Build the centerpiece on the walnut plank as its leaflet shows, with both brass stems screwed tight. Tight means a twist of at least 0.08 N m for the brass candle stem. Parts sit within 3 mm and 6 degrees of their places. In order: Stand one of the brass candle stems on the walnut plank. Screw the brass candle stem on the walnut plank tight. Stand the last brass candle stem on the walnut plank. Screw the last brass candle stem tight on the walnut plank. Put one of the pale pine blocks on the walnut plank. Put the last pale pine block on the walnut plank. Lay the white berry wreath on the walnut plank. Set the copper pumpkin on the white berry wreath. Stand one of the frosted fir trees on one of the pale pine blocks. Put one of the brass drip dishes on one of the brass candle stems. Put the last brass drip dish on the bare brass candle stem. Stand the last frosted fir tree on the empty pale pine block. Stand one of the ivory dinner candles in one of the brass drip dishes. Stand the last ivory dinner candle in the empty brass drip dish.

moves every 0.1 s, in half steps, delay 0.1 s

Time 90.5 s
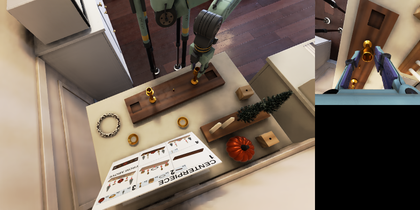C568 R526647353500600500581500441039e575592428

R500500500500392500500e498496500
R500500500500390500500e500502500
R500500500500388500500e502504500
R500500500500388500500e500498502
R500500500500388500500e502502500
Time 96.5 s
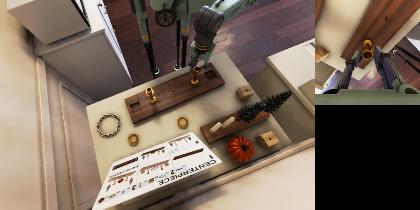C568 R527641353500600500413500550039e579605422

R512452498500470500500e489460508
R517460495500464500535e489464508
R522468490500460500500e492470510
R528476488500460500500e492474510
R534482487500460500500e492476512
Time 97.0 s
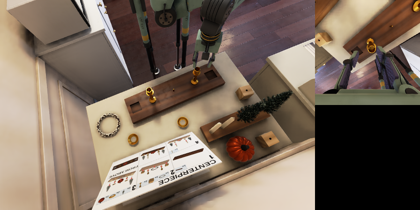C568 R532631351500600500402500520055e577596424

R538486485500460500500e492478512
R538492485500462500500e494484509
R540496484500460498500e496486509
R540500484500460498500e496488509
R542506484500460500500e495490507
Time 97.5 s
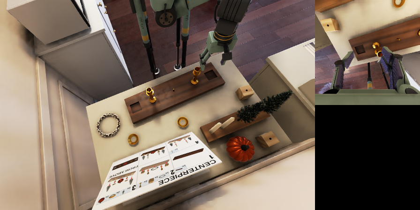C568 R542629347500600500401500483074e575592427

R542512484500462500500e497494507
R544514483500460498500e499496506
R544518485500460498500e499496506
R544520485498460500500e499498506
R542524486498460500500
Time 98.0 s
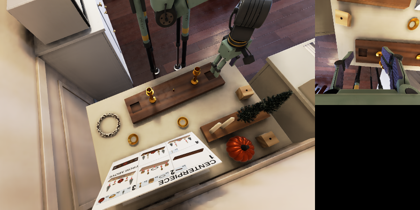C568 R553633343500600500414500449074e575591428

R542524488500460498500
R542526486500462498500
R542528486500460500500e502504500
R540528488500460500500
R540528488500462498500
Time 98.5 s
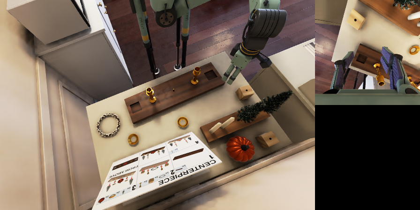C568 R564640339500600501439500421074e576592428

R540530488500462498500e502504498
R540532488498460500500e502504498
R540532488498460500500e501504496
R540532488500460498500
R539532489500462498500
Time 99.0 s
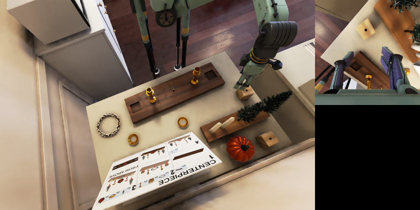C568 R575649336500600500471500404074e576594426

R537532489500462500500
R537532491500460500500e502508491
R537532491500460498500e502506491
R533534492498462498500e503510493
R527532491498464500500e503512493
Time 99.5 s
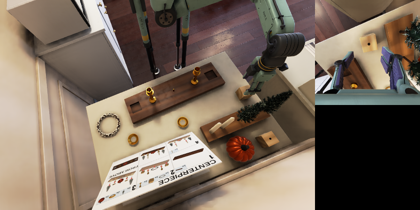C568 R585658333500600500506500400074e577597423

R519526494500472500500
R511516496500482498500
R506508499500490498500
hold
R500502500
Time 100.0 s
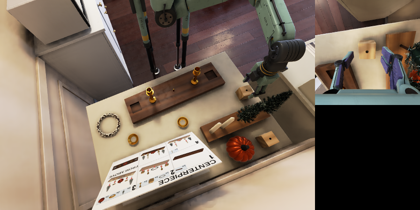C568 R588662332500600500522500402074e577598422

R500502500500500500500
hold
hold
R498512500
R498526502
R498542502500498500500
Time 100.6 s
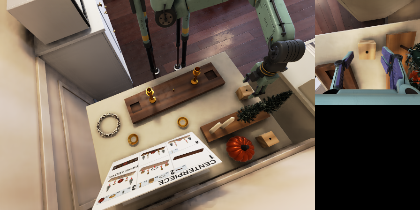C568 R587664333500600500522500402074e578600422

R500548500e506520499
R500542500e504514499
R500528500
R500512500
R500504500
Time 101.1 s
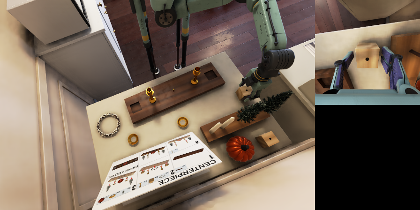C568 R588673333500600500523500403074e579603422

hold
R500500500500500500468
hold
hold
hold
hold
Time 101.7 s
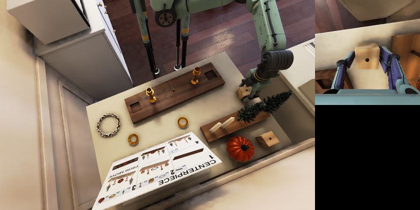C568 R588673333500600500523500403060e579603422

hold
hold
hold
R500492500
R500478500
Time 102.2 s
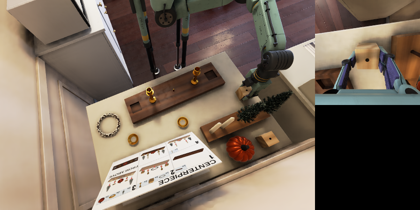C568 R588673333500600500523500403051e579603422

R500466500
R500460500
R500468500
R500480500e496486501
R500492500e498492500
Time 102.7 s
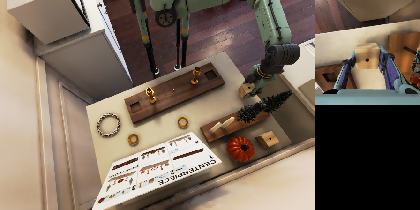C568 R587665333500600500523500403051e578600422

R500496500e498494500
hold
hold
hold
R491494508
R481488518
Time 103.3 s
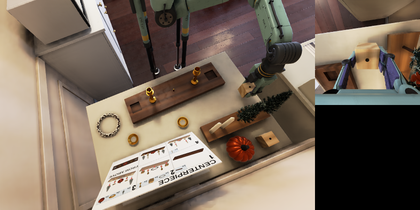C568 R587665333500600500523500403051e578599423

R462478536500494500500
R443474552500490502500
R426480561500488502500e498498562
R417488567500488500500e496502562
R411496568502488500500
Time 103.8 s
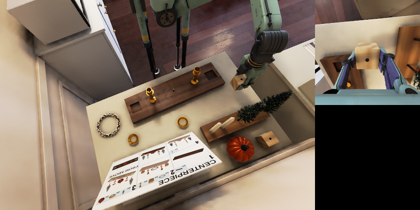C568 R574659345501600499530499405051e576596437

R413502566502490502500
R416508561502490502500
R429512552500490502500e495508536
R448512536e505530524
R470512522
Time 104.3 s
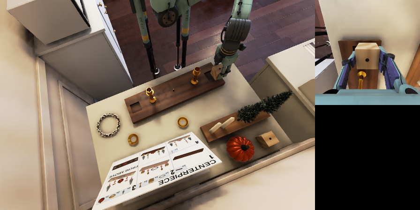C568 R553661360502600500538499408051e575597448

R483510509
R493508505502500502500
hold
hold
hold
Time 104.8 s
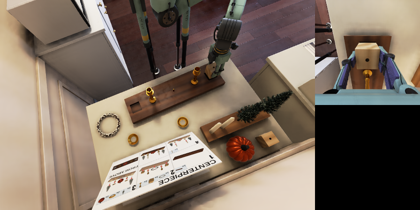C568 R550663362501600501538500408051e575599449

R500508500
R500516500
R498520498
R498516498
R500512500
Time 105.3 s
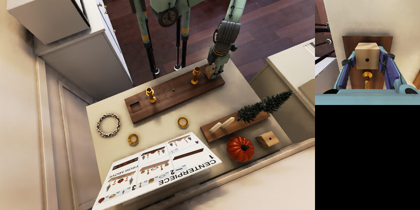C568 R550666362501600501538500408051e576601448

R500508500
hold
hold
hold
R500506500
R500510500500500500514
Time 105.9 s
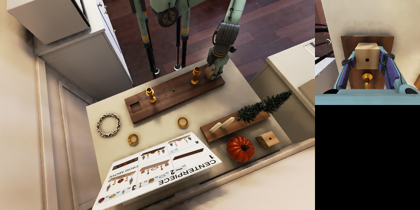C568 R550668362501600501538500408051e576602448

R500508500
hold
hold
hold
hold
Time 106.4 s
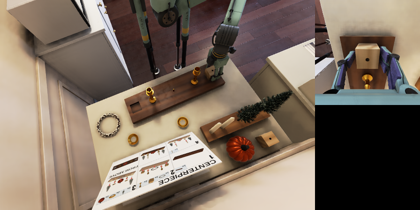C568 R550669362501600501538500408066e576603448

R500498500
R500486500
R502468500
R502440500e491470504
R500414500e487458505
R500400500e484456501
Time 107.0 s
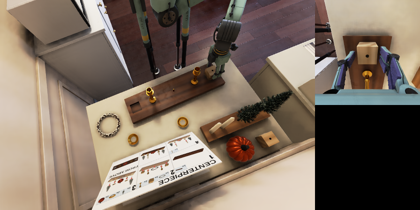C568 R550660362501600500538500408066e575597449

R502400498e485458497
R501426496e489468494
R503450493
R501478496
hold
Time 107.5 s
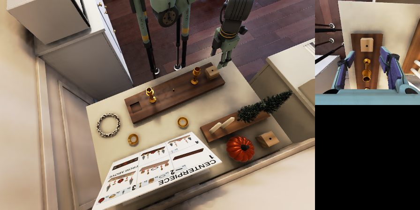C568 R550640361501600500538500408066e572590448

hold
hold
hold
Re504508499
Re513526493
hold
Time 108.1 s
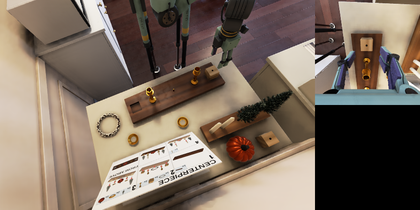C568 R550640361501600501538500408066e573592447

R500500500e507516495
hold
hold
hold
B500501499
B500505496
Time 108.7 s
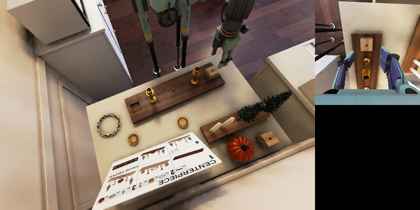C568 R550640361501600501538500408066e574594447

B502512490
B504519484
B505526478
B506531473
B507536469
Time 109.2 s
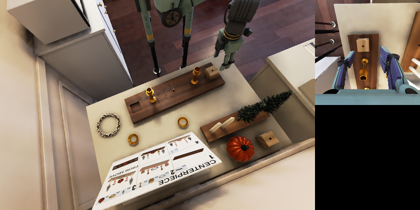C568 R553640357501600501532500405066e582594440

B509539467
B509540466
B509540466
R500500500 B508539466
B508536469
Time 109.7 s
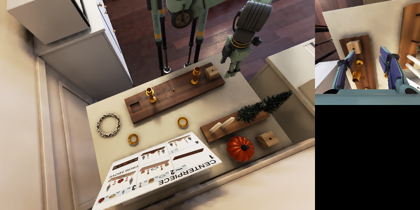C568 R558640346501600501520500402066e597594425

B507532472
B506527477
B504521482
B502514488
B501506494
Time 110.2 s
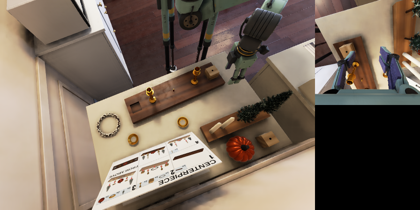C568 R561640339501600501513500401066e606594415

hold
hold
hold
hold
hold
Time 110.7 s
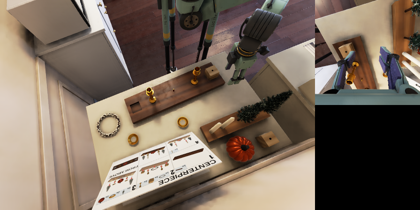C568 R560640339501600500512500401066e606594415

hold
R508490498500500502508
R515476495500498502500
R530456488499496504500
R543440478499494506500e496488501
R552428462498492509500e493484485
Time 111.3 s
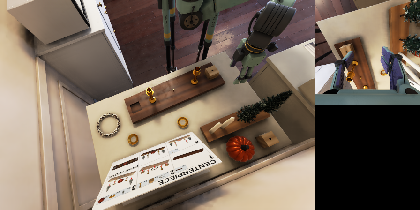C568 R566631337497600500515500401074e606593415

R553426445498492511500e490478467
R550432429498492511500e486478450
R548442420498492509500e483480434
R542454410498492509500e481486424
R539464405498492509500e476490419
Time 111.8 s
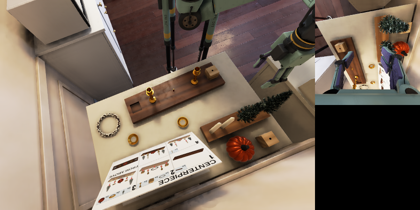C568 R579614318487599498522501403074e602588401

R536480399496492509500e473496414
R535496397496492509500e471504414
R534522400496492509500e474516419
R531550408496490509500
R530574421494490509500
